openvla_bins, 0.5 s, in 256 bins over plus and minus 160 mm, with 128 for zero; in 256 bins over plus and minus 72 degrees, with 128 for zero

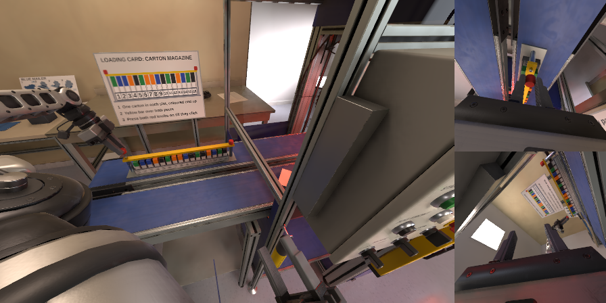R 90 183 283, -41 -74 53, -47 67 58, 57. L -408 -8 579, 36 69 63, -22 -59 78, 20. Base. Head 36 38. Camera 1373, 0 -79 -61

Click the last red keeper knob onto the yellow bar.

128 128 128 128 128 128 132 129 134 134 128 128 128 25 128 128 128 128 128
